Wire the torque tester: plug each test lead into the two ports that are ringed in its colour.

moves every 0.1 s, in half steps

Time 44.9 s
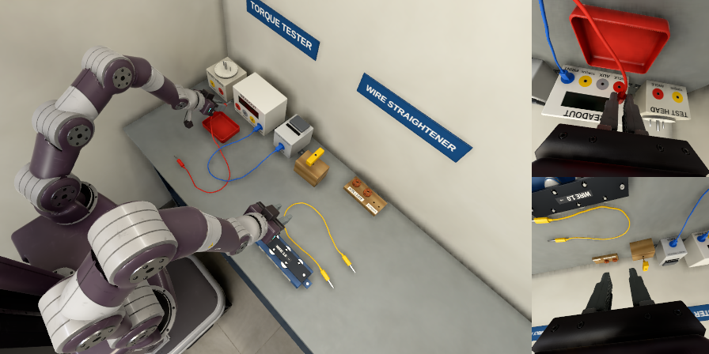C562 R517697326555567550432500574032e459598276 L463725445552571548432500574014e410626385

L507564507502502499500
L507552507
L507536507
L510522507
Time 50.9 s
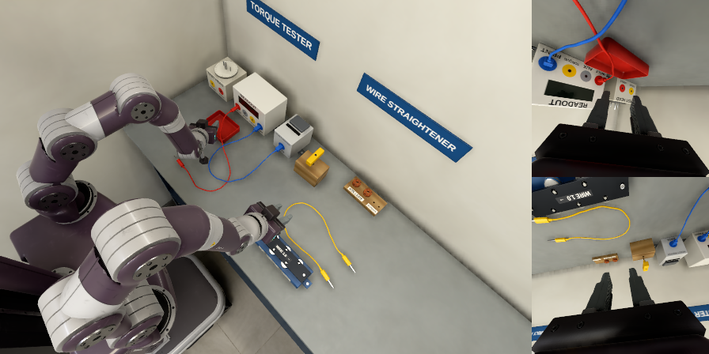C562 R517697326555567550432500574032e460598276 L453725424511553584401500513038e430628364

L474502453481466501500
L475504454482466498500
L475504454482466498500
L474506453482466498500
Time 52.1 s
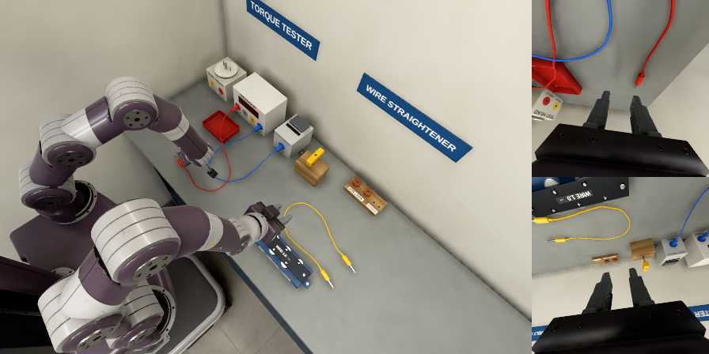C562 R517697326555567550432500574032e460598276 L434731394463579549420500440038e432621355

L470524465494466495500
L479516478496478498500
L490506490
L497500495500498500500
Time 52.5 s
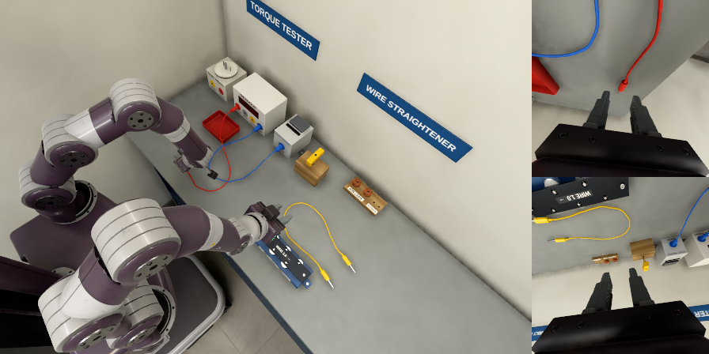C562 R517697326555567550432500574032e460598276 L430734389457581541431500428038e433623356

hold
hold
hold
hold
L484512509507508507500
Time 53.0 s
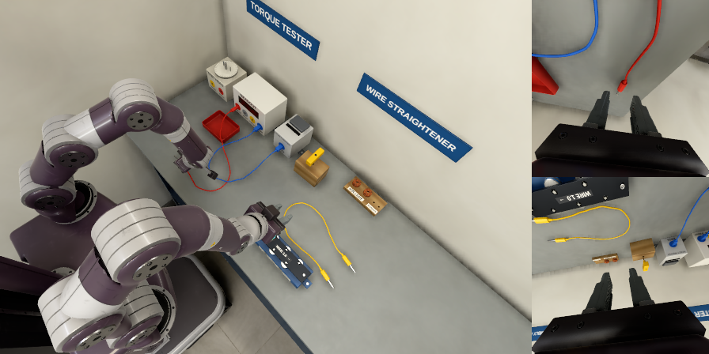C562 R517697326555567550432500574032e460598276 L430735389457580541431500428038e433623356

L472526515512516514500
L473532517515518514500
L477534516513516511500
L481532511509510506500
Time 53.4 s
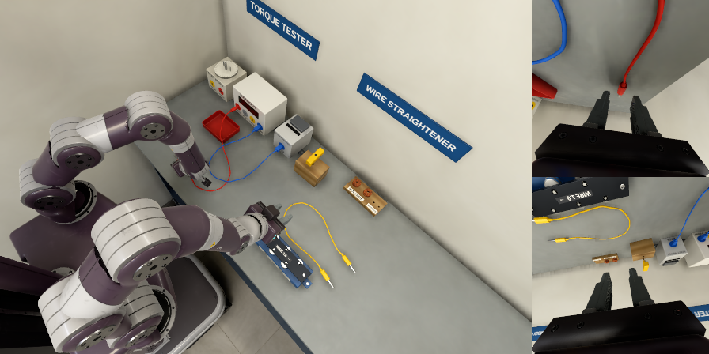C562 R517697326555567550432500574032e460598276 L424742393455572554423499436038e437632356

L486526508504504502500
L491520504
L495516503
L498510501
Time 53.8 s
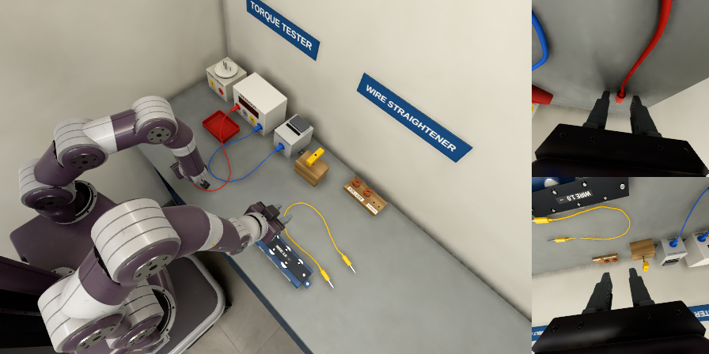C562 R517697326555567550432500574032e460598276 L423746394455571555422500437038e438637357

hold
hold
L497498500500500500462
hold
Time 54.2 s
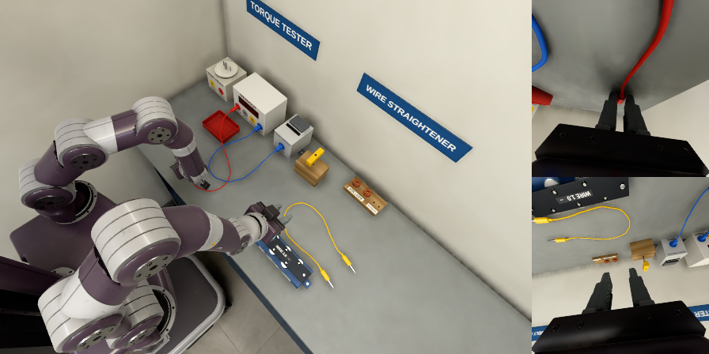C562 R517697326555567550432500574032e460598276 L423747394455571555422500437014e439637357

hold
hold
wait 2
L498462501
L499426506500502500500
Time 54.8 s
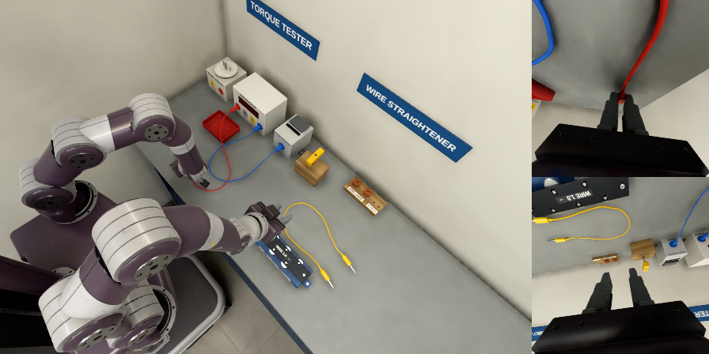C562 R518697326555567550432500574032e460598276 L424741394456571555422500438014e438635357

L499422513500512500500
L499438523501524502500
L502452533503532500500
L503464539502534499500
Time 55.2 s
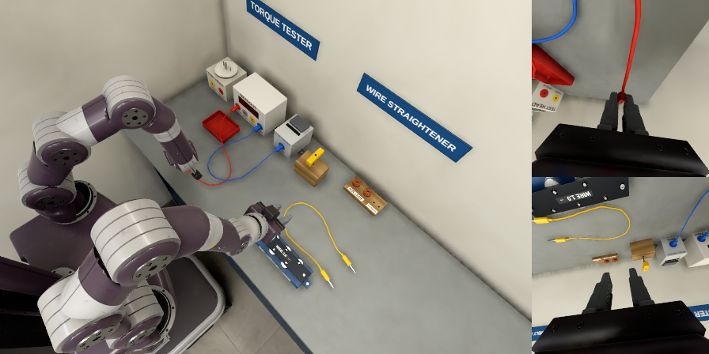C562 R517697326555567550432500574032e460598276 L424729400467571562412500453014e430622357

L505470545500536500500
L504476547501538502500
L505480548502538499500
L508482549502536499500
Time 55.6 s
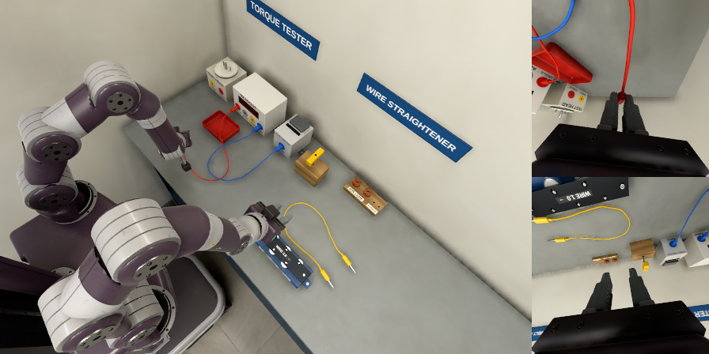C562 R517697326555567550432500574032e460598276 L426725411486571569402500480014e422616361

L508484549500536500500
L506488547500536500500
L508490549502538499500
L507490551502538499500
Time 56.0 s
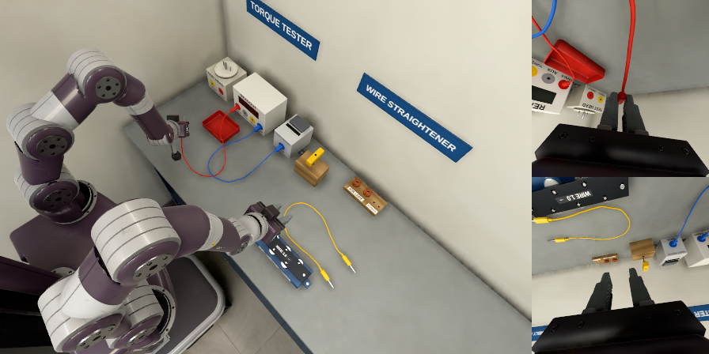C562 R517697326555567550432500574032e460598276 L428723421505571570400500507014e414614368

L508490549500536500500
L508492549500536500500
L510492549502538499500
L510494549502538499500
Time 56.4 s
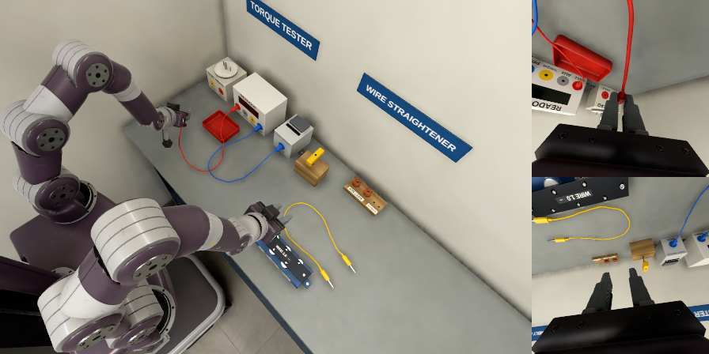C562 R517697326555567550432500574032e460598276 L430721432524571566406500534014e405614375

L510494549502536499500
L512494548500536500500
L511496546500538500500
L512496548502538499500
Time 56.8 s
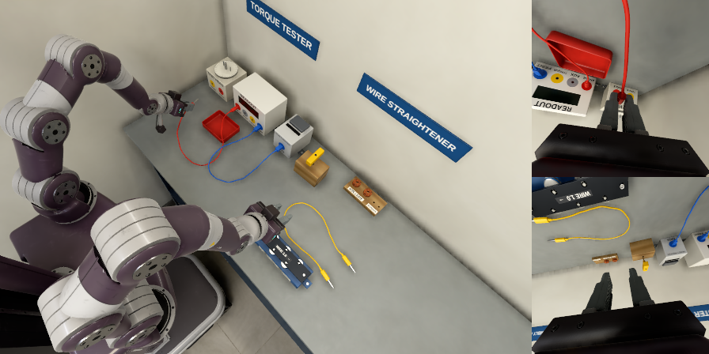C562 R517697326555567550432500574032e460598276 L433721443541571557419500559014e397617382

L514498547502536499500
L514498551500534500500
L520500567500522500500
L528500578
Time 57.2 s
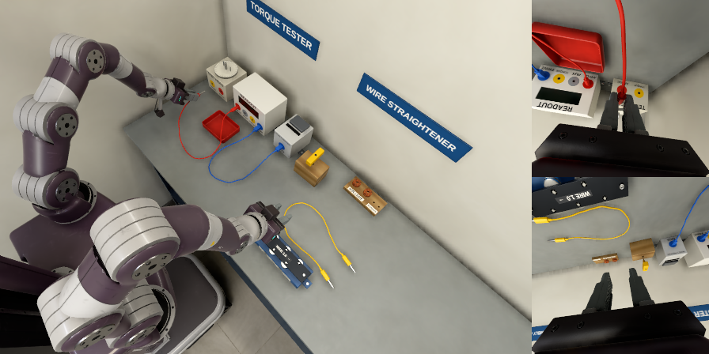C562 R517697326555567550432500574032e460598276 L437722457552571547432501574014e394622391

L531500564
L527500542
L520498525
L512498514
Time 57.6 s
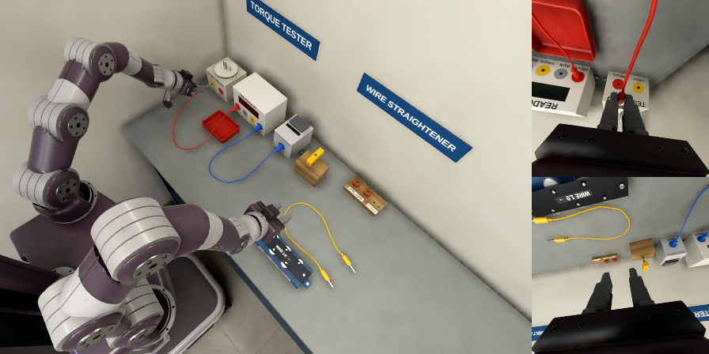C562 R517697326555567550432500574032e460597276 L442722466552571547432501574014e396628395

L506498505
hold
hold
L500498497
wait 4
L500496497
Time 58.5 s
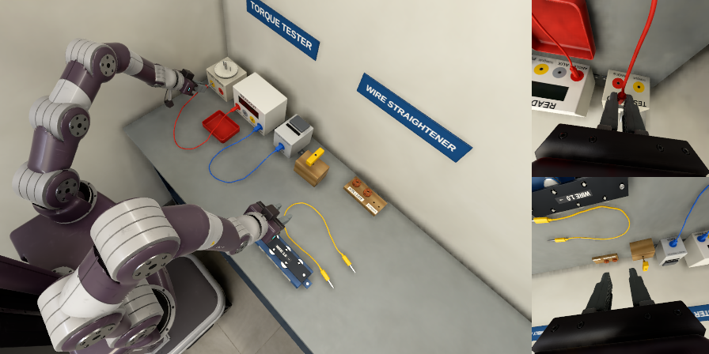C562 R517697326555567550432500574032e460598276 L443722466552571548432501574014e396629396

L502496496
hold
L499498496
hold
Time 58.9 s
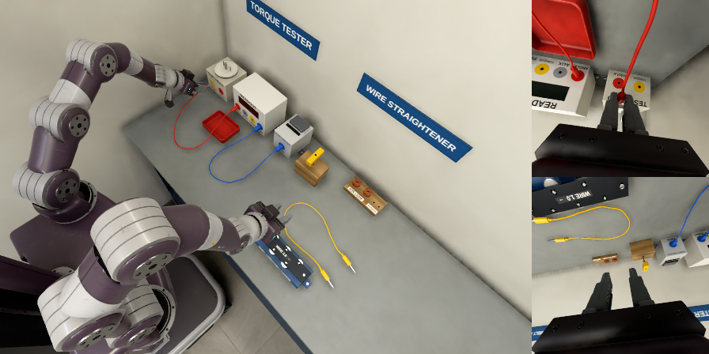C562 R517697326555567550432500574032e460598276 L443722466552571548432501574014e397629396

hold
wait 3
L506530501
L510562503501502502500
L511568505
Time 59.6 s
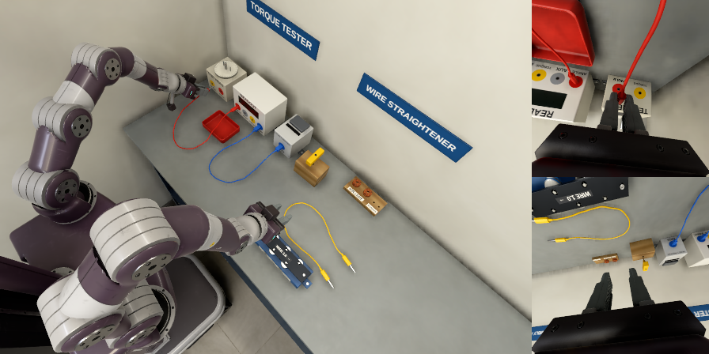C562 R517697326555567550432500574032e460598276 L444729467552571547433500574014e398635398

L511554505
L511536505
L512522506
L510508507
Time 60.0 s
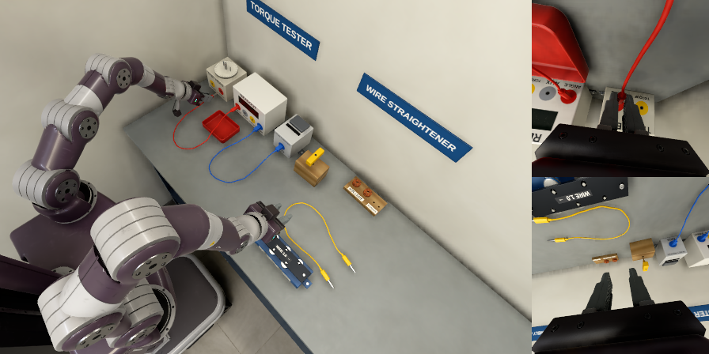C562 R517697326555567550432500574032e460597276 L446738468552571547433500574014e400644400

L510500507
L509498506
L510496507
L510496507
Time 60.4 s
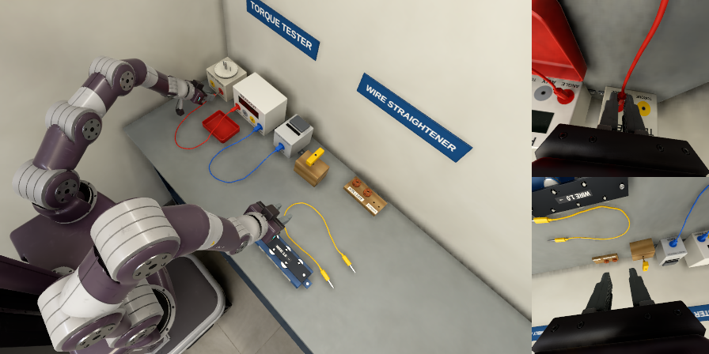C562 R517697326555567550432500574032e460597276 L449739471552571547433500574014e401646400

L511496509
hold
L503498500
hold
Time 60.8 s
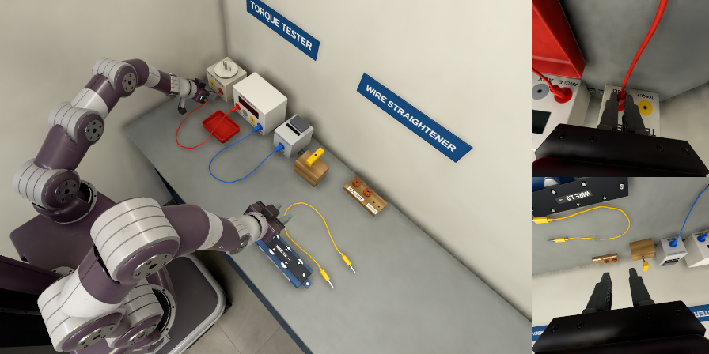C562 R517697326555567550432500574032e460597276 L451739472552571547433500574014e402647401

hold
L507498503
L514498510
L516496513500500497500
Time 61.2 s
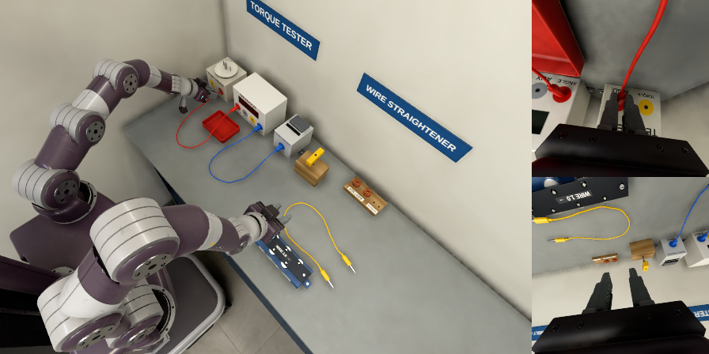C562 R517697326555567550432500574032e460597276 L452739473552571547433500574014e402648401

L518492514502502496500
L523490518505502497500
L529490524505500497500
L524490520
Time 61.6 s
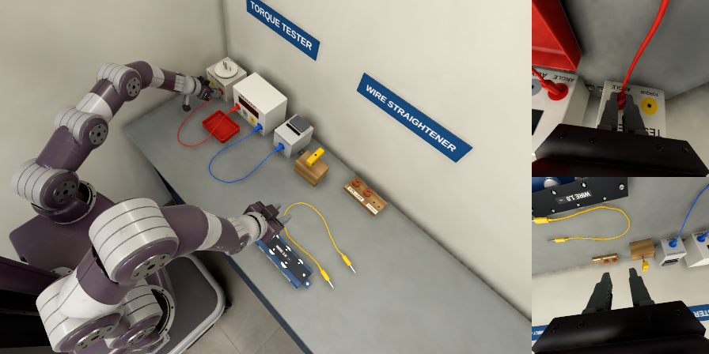C562 R517697326555567550432500574032e460598276 L455739476552571547433500574014e404651401

hold
hold
hold
L518490514
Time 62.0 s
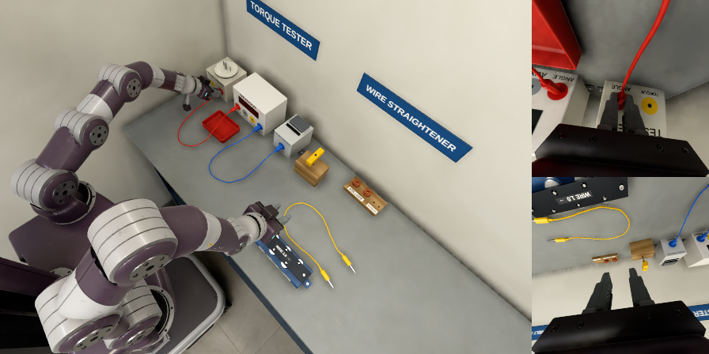C562 R517697326555567550432500574032e460598276 L455739476552572547433500574014e404652401

L519490516
L520490515505500494500
hold
L513492508504500495500
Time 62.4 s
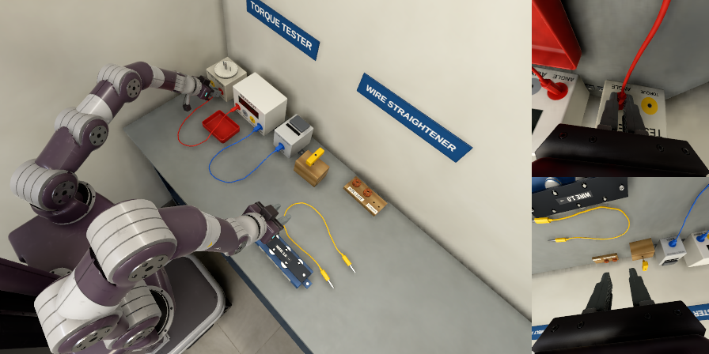C562 R517697326555567550432500574032e460598276 L455739476552571547433500574014e404652401

L507496503502500499500
L502498499
L499500496
L499500496500502500500
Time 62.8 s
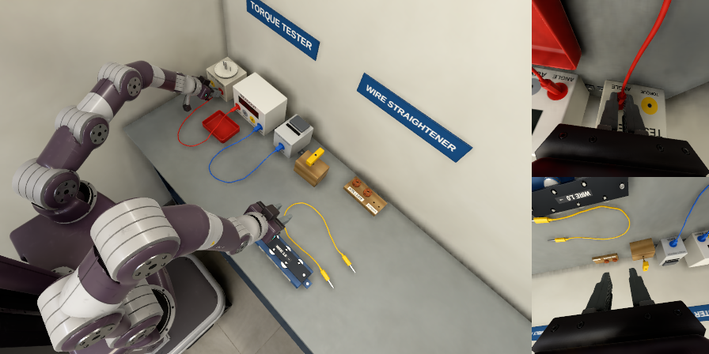C562 R517697326555567550432500574032e460598276 L455739476552571548433500574014e404651401

hold
hold
hold
L499500496500500500518
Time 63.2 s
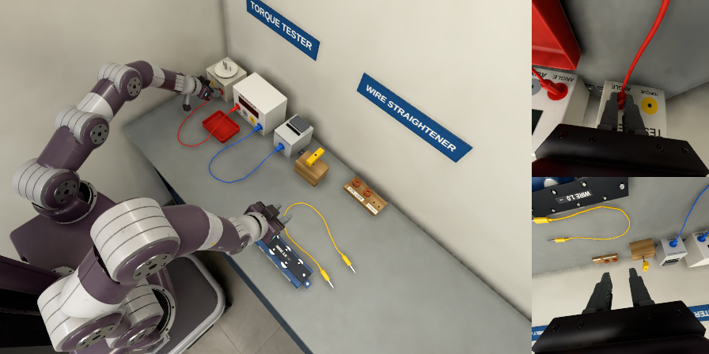C562 R517697326555567550432500574032e460598276 L455739476552571547433500574014e404651401

hold
hold
hold
hold
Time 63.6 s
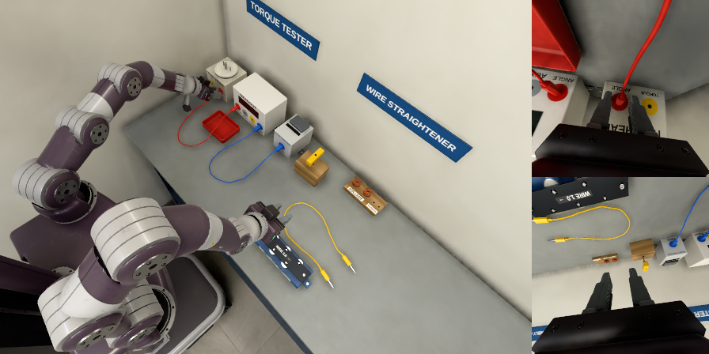C562 R517697326555567550432500574032e460598276 L455739476552571547433500574032e403651401

L499496496
hold
hold
hold
R504506492498516501506 L487466482
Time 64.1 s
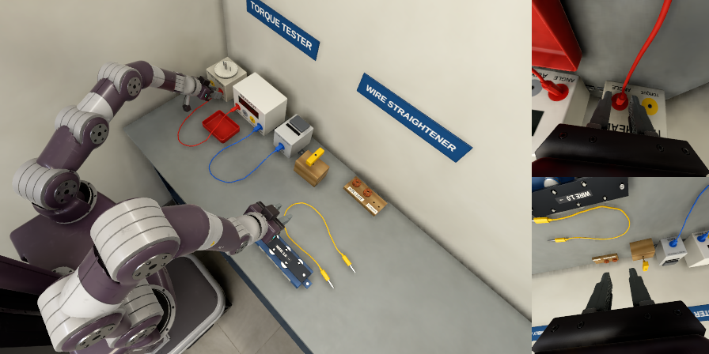C562 R517697326555567550432500574032e460597276 L455739475552571547433500574032e403651401

R508512487498534504500 L476434463
R500514490498540504500 L474420440
R492516499498538504500 L478426420499500498500
R487516506498540504500 L484434408
